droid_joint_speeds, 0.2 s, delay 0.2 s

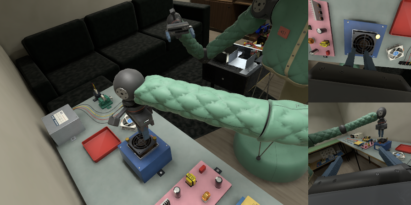R joints 20 38 6 131 -73 66 -28, 601 -232 271, 26 96 -7, 97 -26 2, 110. L joints 91 31 -82 74 -92 98 57, 951 175 163, 0 0 -100, 23 -97 0, 25. Torso joints 547. Camera 991 620 670, -16 -74 -65, -93 34 -15

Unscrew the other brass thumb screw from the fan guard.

[0.02, 0.00, 0.00, 0.00, 0.00, 0.00, 0.02, 0.00, 0.02, -0.10, -0.01, -0.19, 0.00, -0.04, -2.05, 0.77, -0.007]
